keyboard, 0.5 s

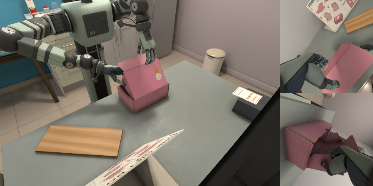R -80 436 577, 55 41 -73, 82 -6 58, 0, tips 14 37 101, 17 47 104, 3 48 106, -11 50 101. L 6 340 648, -16 95 27, -52 -31 80, 59, tips 13 -4 104, 18 -75 105, 3 -76 105, -11 -76 102. Base. Camera 1379, -2 65 76, 100 3 0

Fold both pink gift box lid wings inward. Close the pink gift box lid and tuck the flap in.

R> middle 0 -1 0 L> a5 r1 s3 i1 q2 j1
